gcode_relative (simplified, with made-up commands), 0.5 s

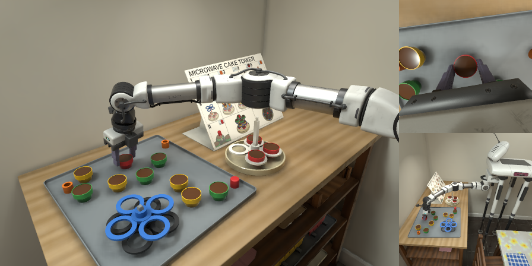R 885 354 41, 26 3 -97, 18 -98 1, 51. Base. Camera 179 615 482, 69 -56 -46, -65 -76 -4

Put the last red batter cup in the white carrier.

G91 G1 X-40.3 Y-60.5 Z46.3 A0.3 B0.1 C-19.0 S46.8
